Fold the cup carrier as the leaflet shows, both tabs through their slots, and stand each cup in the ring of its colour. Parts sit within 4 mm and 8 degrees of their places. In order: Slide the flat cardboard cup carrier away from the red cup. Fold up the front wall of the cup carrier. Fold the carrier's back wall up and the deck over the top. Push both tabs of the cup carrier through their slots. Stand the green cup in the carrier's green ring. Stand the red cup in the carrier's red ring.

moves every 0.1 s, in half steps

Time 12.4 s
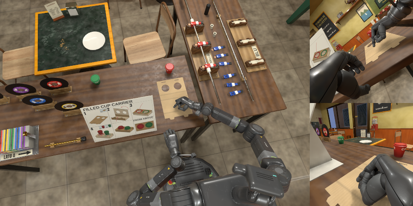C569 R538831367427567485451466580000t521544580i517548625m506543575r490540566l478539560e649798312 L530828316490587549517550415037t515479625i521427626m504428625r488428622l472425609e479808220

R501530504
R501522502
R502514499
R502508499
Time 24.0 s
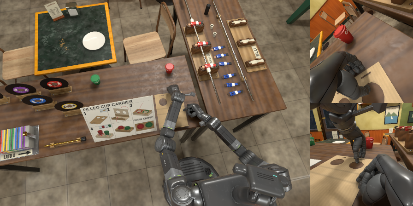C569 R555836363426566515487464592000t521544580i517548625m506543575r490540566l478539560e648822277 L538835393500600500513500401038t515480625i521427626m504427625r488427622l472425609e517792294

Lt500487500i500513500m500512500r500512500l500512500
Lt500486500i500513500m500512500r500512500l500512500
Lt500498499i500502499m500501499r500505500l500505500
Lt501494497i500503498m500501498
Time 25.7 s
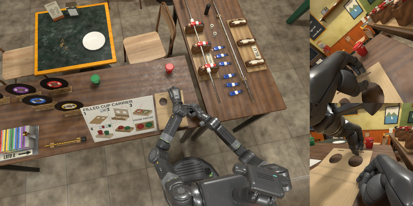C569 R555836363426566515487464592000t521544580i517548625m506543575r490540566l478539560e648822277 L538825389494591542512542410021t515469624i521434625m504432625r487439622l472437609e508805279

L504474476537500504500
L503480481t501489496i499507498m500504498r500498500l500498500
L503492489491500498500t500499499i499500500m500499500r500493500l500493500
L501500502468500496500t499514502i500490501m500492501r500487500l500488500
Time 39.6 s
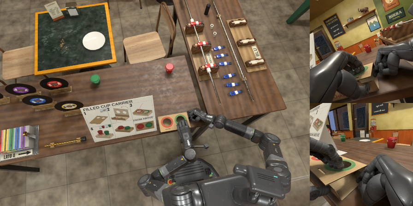C569 R558836349425565487454463581000t521544580i518546624m506543575r490540566l478539560e672802300 L554827333505575566531562428036t515479624i521428625m504429625r488428621l473425609e492816241

L499512504511500501500e500502492
Ri496510503 L499510504511500501500
L497510505514498505500m500501500r501500500
L500510506518496505500m500501500
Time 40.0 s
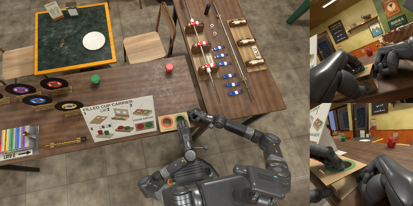C569 R558836349425565487454463581000t521544580i517547624m506543575r490540566l478539560e672802300 L554828334504569572530568433037t515480624i521428625m504428625r487428621l473425609e492816240

Ri496510502 L500510506520494505500
hold
Ri497504501 L499504502502500499500m500502499
Ri497503500 L497502503489502497500t500498500l499501500
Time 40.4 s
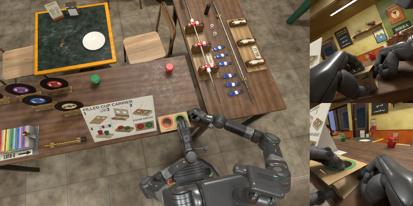C569 R557837349425565487454463580000t521544580i516554626m506543575r490540566l478539560e672802300 L554829334501562578530574440038t515480624i521428625m504427626r488427622l473425609e494818239

Ri498502500 L495498504477506492500i500500501r499500500
Ri498501500 L497498503477506492500
Ri498500500 Lt500498500
Ri498499500 Lt500499500i500501500
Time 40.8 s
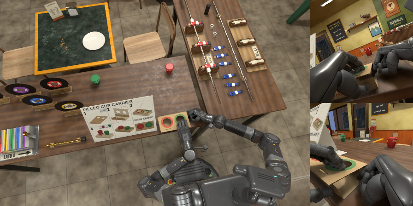C569 R557837349425565487454463580000t521544580i516555626m506543575r490540566l478539560e672802300 L554828334506571570531566431036t515478624i521427626m504427625r487427622l473425609e492816240

Ri499498499 Lt500501500l499501499
Lt500501500
Ri499496499 L499502502498498499500m500503500
Ri499494498 L501494502492494500500i500502499
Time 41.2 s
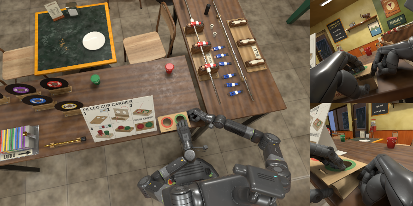C569 R557836349425565487454463580000t521544580i516555626m506543575r490540566l478539560e672802300 L554828334506571570531566431037t515479624i521427626m504427625r487427622l472425608e492816240

Ri500494498 L502490501490490501500
L501488504492492500500m500502499l500500501
Ri500493498 L500490506496496501500i500499500
Ri500492498 L498494509501498502500t500499500r501500500
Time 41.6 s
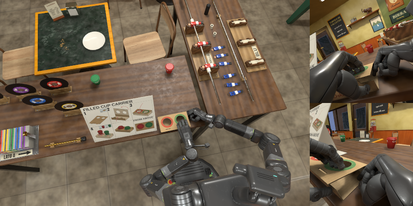C569 R557836350425565487454463580000t521544580i516554626m506543575r490540566l478539560e672802300 L554827335502574567534562429037t515480624i521429625m504428625r487427622l472425609e495818241

L498498509505498503500
Ri501491497 L498502507507498502500
Ri501490497 L499502504t500497500
Ri501490497 Lm501500500e497496505
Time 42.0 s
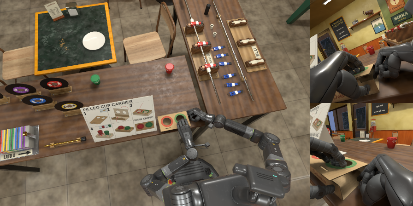C569 R557836350425565487454463581000t521544580i517551625m506543575r490540566l478539560e672802300 L554827336501572569534565432036t515480625i521428625m504429625r488427622l472425609e496818242

Ri501490496
hold
Lt500497499
hold
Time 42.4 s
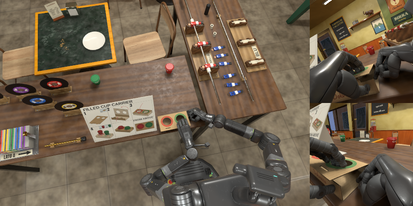C569 R557836350425565487454463581000t521544580i518545623m506543575r490540566l478539560e672802300 L554827336501572569534565432036t515479624i521428625m505428625r488427622l472425609e496817242

Ri500497499 Lm499500500
hold
L499502504t500498500
Ri500495498
Ri500496498
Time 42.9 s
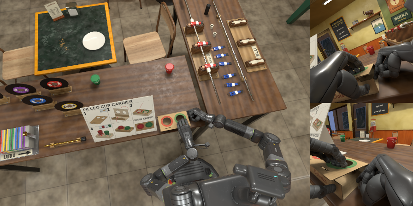C569 R557836349425565487454463581000t521544580i518546624m506543575r490540566l478539560e672802300 L554827336501572569534565432035t515478624i521428625m504428625r488427622l472425609e496817242

L501500502
hold
Ri499499500 Lt500499500
Ri499500500
L500502500497502497500
Ri500498499 L498504501
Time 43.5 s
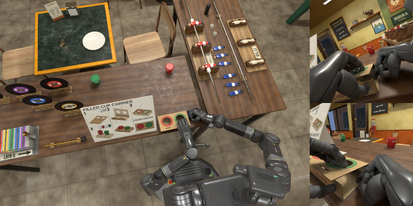C569 R557836349425565487454463581000t521544580i518546624m506543575r490540566l478539560e672802300 L554827336501573569534564431035t515478624i521427625m504428625r488427622l472425609e496817242

L498506501499504498500t501500500m501500500
L498506501502502499500
L500508500504500501500
Ri499501500 L500508500506500500500
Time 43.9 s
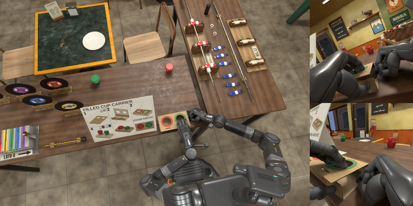C569 R557836349425565487454463581000t521544580i518545624m506543575r490540566l478539560e672802300 L554828336503572569534565432036t516478624i521427625m505427625r488427622l473425609e495817241

L501508502t500501500
Ri499499500 L499508502502502499500
Ri499500500 Li500502500
Lm499501500
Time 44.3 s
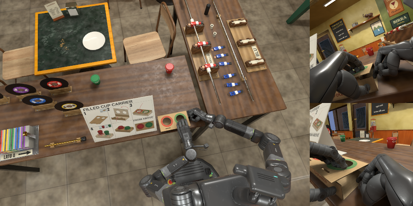C569 R557836349425565487454463581000t521544580i517546624m506543575r490540566l478539560e672802300 L554828336503570571533567433037t516479624i521426625m505427625r488427622l473424609e494817241

Ri499500499
Lt499500500i499503500m499502500l500502500
Ri500498499 L499504502498500499500t499500501m500502500
Ri499499499 L499498504491498498500l499503500
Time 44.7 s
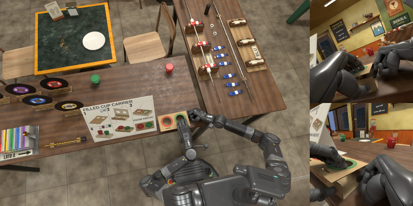C569 R557836349425565487454463581000t521544580i517548624m506543575r490540566l478539560e672802300 L554828336503570571533567433037t515479624i521426626m503427626r488427622l473424609e494817241

Ri499500500 L499492504487498497500i500504500
Ri499499499 L499490504487500497500
Ri499499500 L499492502489500497500
Ri499498500 L499496502495500497500t500499499l501500500
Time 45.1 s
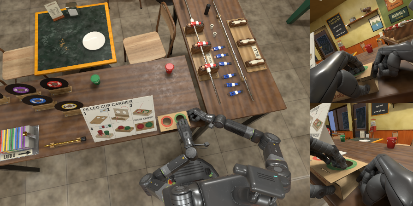C569 R557836349425565487454463581000t521544580i517548624m506543575r490540566l478539560e672802300 L554827336504576565534561428036t515480625i521429626m504428626r488427622l472427609e495817243

Ri499499500 L501500502m500499500l500499500
Ri500498499 L500504500502500499500t501498499
Ri499499500 L500506500504500501500i500500499l500499500
Ri499500500 L498508501507500502500
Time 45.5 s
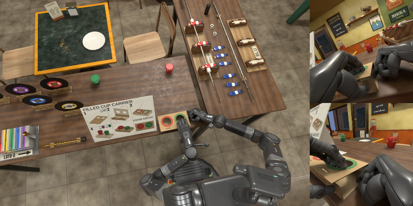C569 R557836349425565487454463581000t521544580i517546624m506543575r490540566l478539560e672802300 L554827336504575566534561429036t515479624i521429626m504427626r488427622l472426609e495817242

L499508502509500504500
Ri499500500 L501508502509500502500
Ri499500500 L501510502509500502500
L499508502
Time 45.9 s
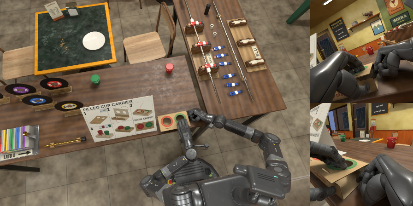C569 R557836349425565487454463581000t521544580i517547624m506543575r490540566l478539560e672802300 L554828336503571571533566433037t515479624i521427625m504427626r488427622l473425609e495817240

L499506502i500501501m501502500
Ri499500500 Lm501502499
Li500502500r499501500
hold
Ri499501500 L499504504500498500500m500503499l500502500
L499502504505496503500i500502500
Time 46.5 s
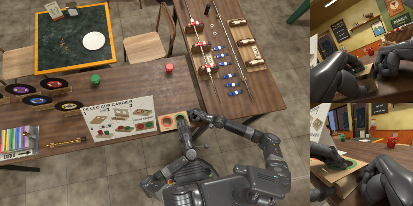C569 R557836349425565487454463581000t521544580i517547624m506543575r490540566l478539560e672802300 L554828336502569572533567434037t515479624i521427625m504427625r487427622l473425609e495818240

L499504504507496504500
Ri499502501 L500504506511496503500i500502500
L499504504509496504500l499500500
R499516498 L499506504507498502500r501500500l500499500
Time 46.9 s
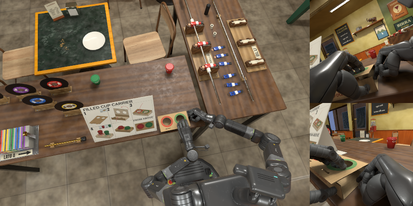C569 R558836349425565487454463581000t521544580i517548625m506543575r490540566l478539560e672802300 L554828336498565576533572439036t515479624i521429626m504427625r487427622l472426609e497819239

hold
Ri499501500 L497506505499502498500t500498501
L497506505493504498500i500500499e490494507
Ri499500500 L497504505486504495500
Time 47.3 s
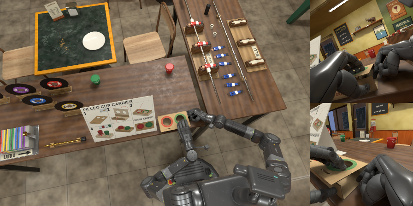C569 R558836349425565487454463581000t521544580i517548625m506543575r490540566l478539560e672802300 L554829335501567575532570437036t515478625i521428625m504427625r488427622l473425609e496818239

L497502505488504495500m500503500
L497502505
Li500500501
Lt499500500
Ri499501500 Lt499500499
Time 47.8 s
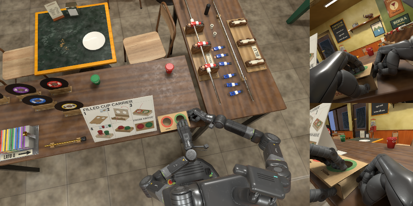C569 R558836349425565487454463581000t521544580i517548624m506543575r490540566l478539560e672802300 L554829335503569572533567434035t515478625i521428625m504428626r488427622l473425609e495817240

L498502507498500499500
L496498509489502497500m499502499
Ri498503501 L496496509484504494500i499500500
L496498507
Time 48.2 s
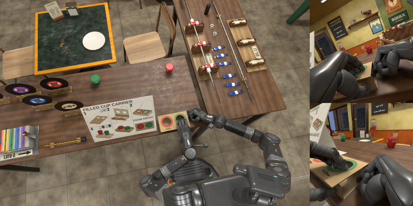C569 R557836349425565487454463581000t521544580i517547624m506543575r490540566l478539560e672802300 L554829336506574567533562429036t515480624i521428626m503429625r488427622l473425609e494817241

L497504505497504497500
L497506503499504496500m501499501
L496508501496504495500
L496506501493506496500t500498500m501498500
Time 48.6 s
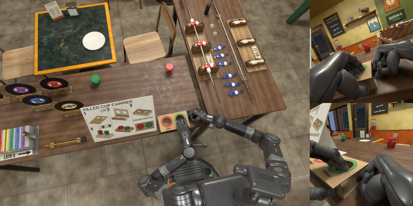C569 R558836349425565487454463581000t521544580i517548625m506543575r490540566l478539560e672802300 L554829336509575566533560427036t515479624i520427626m504429626r488427622l473425609e492816241

L497506503493506496500i501501500
Ri499501500 L497506503t500499500i501502499
Lt500501500l499501500
hold
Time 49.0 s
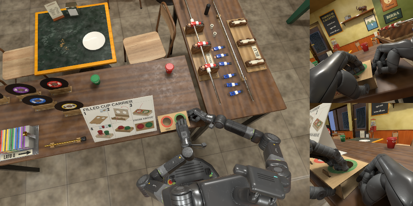C569 R558836349425565487454463581000t521544580i517548625m506543575r490540566l478539560e672802300 L553830336512576564532558425036t515478624i521426625m504428625r488427622l473424609e491815241

Ri499500500
Ri499501500 Lt500502500i500501500m500498500r500498500l498499500
R499508496i499500500 L501500502t500505500i500496500m500495500r500494500l498495500
R499496496 L500494500t500502500i499499500m500498500r500498500l498498500
R513486494i499498500 L500484492t500506500i499493500m500494500r500494500l499496500
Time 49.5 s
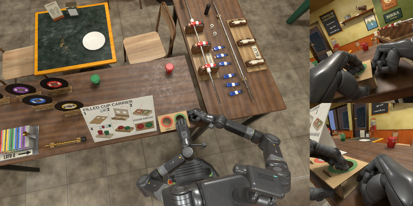C569 R558836349426566487453464581000t521544580i517550625m506543575r490540566l478539560e672803299 L553829336512577563532557425043t515482624i521424625m504424625r488423622l472421609e491815241

R534478497i499499500 L502474483t500501500i500498500m500499500r500499500l500496500
R554462493i500499500 L499450482t500507500i500493500m500494500r500494500l501494500e488492508
R559442490 L490424493t500510500i500491500m500491500r500491500l501491500e482484524
R552424484 L459422495
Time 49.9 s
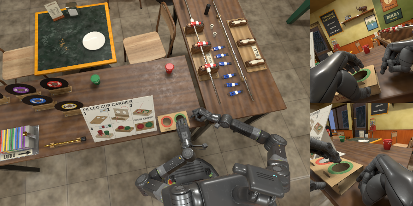C569 R567829348426566487453464581000t521544580i517548625m506543575r490540566l478539560e681799297 L553820333513577563532557424055t515488624i521418625m504418625r488418622l472414609e488814243

R538416479 L426444487
R524412475 L403468479
R517410472 L397480474e408422445
R511432480 L424488482e431434459
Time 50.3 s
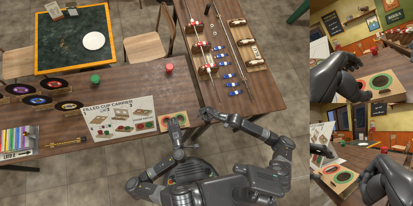C569 R573812343426566487453464581000t521544580i517547624m506543575r490540566l478539560e689795294 L536812330512577563532557424066t514494624i521413625m504413625r488412622l473410609e473802236

R504468491 L464494491e467466480
Le493494496
R501498502
hold
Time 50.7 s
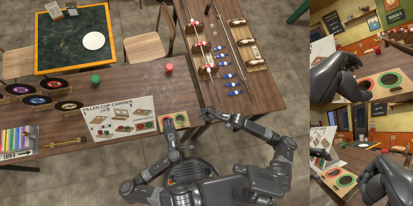C569 R574808342426566486453464581000t521544580i517547624m506543575r490540566l478539560e690795294 L531811329513577563532557424066t514494624i521413625m504413625r488412622l473410609e469798233

hold
hold
R500500500
R501500502 L499498498
hold
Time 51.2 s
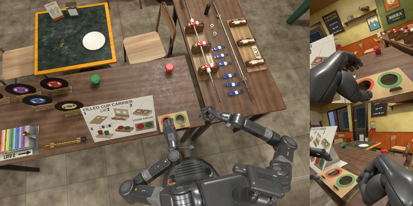C569 R574808342426566486453464581000t521544580i517547624m506543575r490540566l478539560e690794294 L531811328512577563532557424066t514494624i521413625m504413625r488412622l473410609e469798233

hold
R500500500 L500500500
hold
R500498500 L500496500e506506492
R500484500e499492496 L502484499e529520471
R500466500e495478491 L502468499e553526450
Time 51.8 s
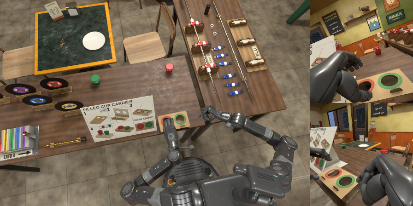C569 R574806343426566486453464581000t521544580i517547624m506543575r490540566l478539560e690794294 L531809329513577563532557424066t514494624i521413625m504413625r488412622l473410609e471800231

R501450498e493466490 L500452500e571522443
R501446498e493460490 L498446501e578516445
R500448500e493462491 L500446500e584512452
R499456502e492464492 L500456500e585506456
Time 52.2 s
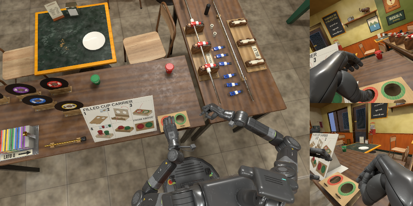C569 R574796342426566486453464581000t521544580i517547624m506543575r490540566l478539560e688787292 L531799328513577563532557424066t514494624i521413625m504413625r488412622l473410609e486803221

R501470502e493470490 L500470500e590506456
Re495488491 Le578512466
L500498500
Le517510495
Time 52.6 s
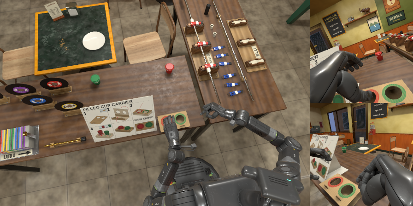C569 R574793342426566486453464581000t521544580i517547624m506543575r490540566l478539560e687783290 L532797328512577563532557424066t514494624i521413625m504413625r488412622l473410609e500805215

hold
hold
hold
hold
R498498501498500499500
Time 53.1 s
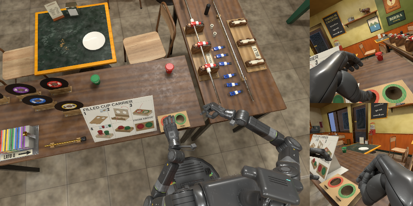C569 R574793342426566486453464581000t521544580i517547624m506543575r490540566l478539560e687783290 L531796328512577563532557424066t514494624i521413625m504413625r488412622l473410609e500805214

R496498499495500497500e499490513
R494498500492498494500e501480520
R494498502491498490500e502472529
R497498503489500489500e501466533
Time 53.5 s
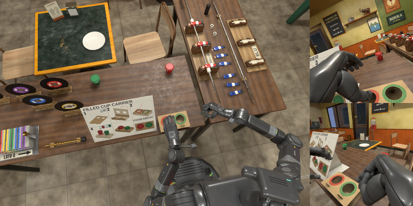C569 R573793342430569482451471582000t521544580i517547624m506543575r490540566l478539560e687780294 L531796328512577563532557424066t514494624i521413625m504413625r488412622l473410609e500805214

R500500506486502485500e502460537
R505500511483506482500e503452541
R511498516482510480500e504444543
R517498522483514478500e505438542
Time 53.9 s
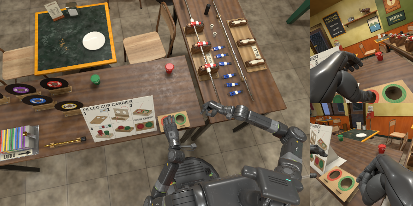C569 R574793344437574477452487587000t521544580i517547624m506543575r490540566l478539560e688771301 L531797328512577563532557424066t514494624i521413625m504413625r488412622l473410609e500805214

R526498528483518476500e507430540
R537498535482524474500e508424537
R547494543484530473500e509420533
R558488550489536474500e511418526
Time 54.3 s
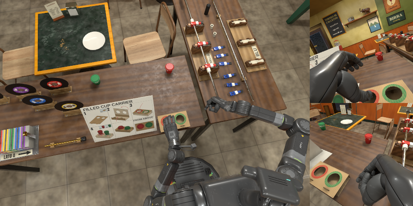C569 R583793352447582478468504595000t521544580i517547624m506543575r490540566l478539560e690757309 L531797329512577563532557424066t514494624i521413625m504413625r488412622l473410609e500805214

R567482554491542475500e512414520
R579476559492548477500e515418510
R583470560495550481500e516422504
R587464559500552484500e513424501
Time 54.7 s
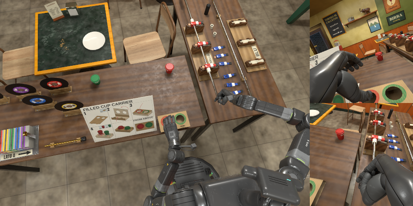C569 R599789364454588491501511599000t521544580i517547624m506543575r490540566l478539560e692741311 L531796329512577563532557424066t514494624i521413625m504413625r488412622l473410609e500805214

R590460556503552487500e517428493
R591456552506552490500e518432489
R588454546506550492500e515440486
R584454541507546494500e511444487
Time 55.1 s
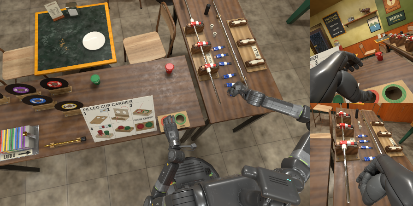C569 R617781376460591510536506593000t521544580i517547624m506543575r490540566l478539560e696727309 L532797329512577563532557424066t514494624i521413625m504413625r488412622l473410609e500805214

R578456534507542496500e512452484
R567460525508536498500e512466484
R555466520508532500500e509474487
R544472515506524500500e506480490
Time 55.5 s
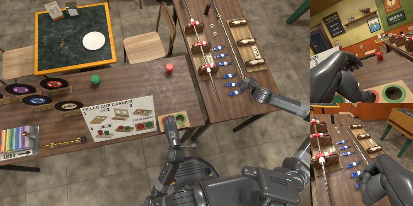C569 R630773381464590524558502582000t521544580i517547624m506543575r490540566l478539560e698719306 L532796329512577563532557424066t514494624i521413625m504413625r488412622l473410609e500805214

R530480510506518500500e502480493
R516488504e503490495
R504494501
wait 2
Ri500502501
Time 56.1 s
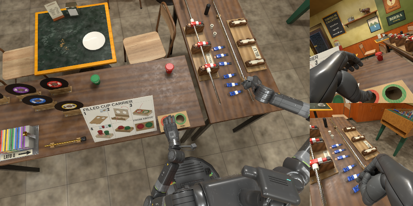C569 R634771382465590527562500578000t521544580i517547624m506543575r490540566l478539560e699717305 L532796329512577563532557424066t514494624i521413625m504413625r488412622l473410609e500805214

Rt500501507i499511503m500500505
Rt498490531i500525505m499505523
Rt496465544i502543503m499528544l501500500
Rt495447535i505545498m500551545
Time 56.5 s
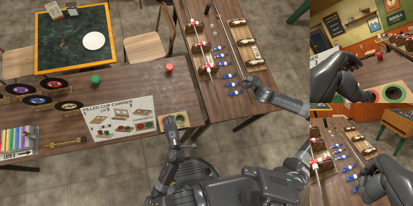C569 R634771382465590527562500578008t519536609i517571629m505548598r490540566l478539560e699717305 L532796329512577563532557424066t514494624i521413625m504413625r488412622l473410609e500805214

Ri505530497m501557527
Rt498473500i505517496m502539508
Rt499489498i503508498m501518500
Rm500506499
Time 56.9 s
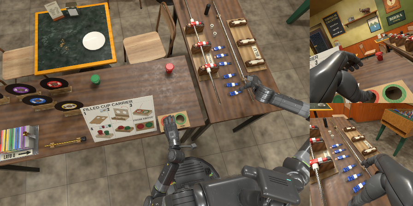C569 R634771382465590527562500578096t515490624i523602626m506604626r490540566l478538560e699717305 L532796329512577563532557424066t514494624i521413625m504413625r488412622l473410609e500805214

hold
R505500503t500506501i500498500m500498499
R530514512t500509501i500491500m500491500
R556528522500502500500i500491500m500489500
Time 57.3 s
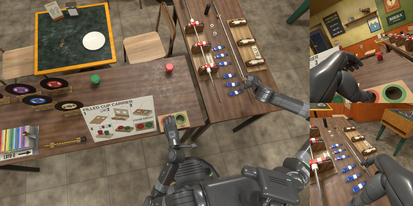C569 R636772383465590527562500578093t515494624i523600626m506603625r490540566l478539560e700718304 L531796329512577563532557424066t514494624i521413625m504413625r488412622l473410609e500805214

R570536528t500506500i500497499m500494500
R573536530i500499499m500496500
R571536530499500498500t500509501i500497500m500496500r500500499l501501499e516512483
R563532526t500501500i500499500m500498500r500500501l501501500
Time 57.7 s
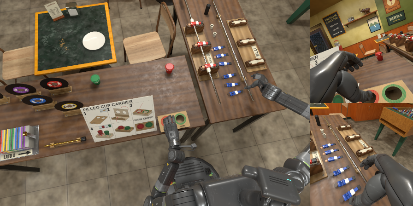C569 R650780389466590527563500578079t515500624i523594625m506595625r490540566l478539560e704722300 L532796329512577563532557424066t514494624i521413625m504413625r488412622l473410609e500805214

R538518517t500499500r500500501
Rr500500501
hold
hold
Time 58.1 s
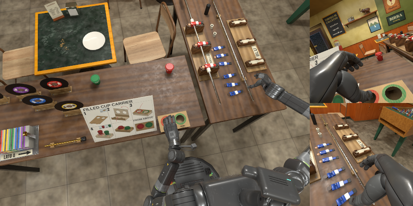C569 R655783392466590527563500578079t515500624i523594625m506594625r490540567l479539560e705723299 L532796329512577563532557424066t514494624i521413625m504413625r488412622l473410609e500805215

R498498499
hold
B501502502
B505506508
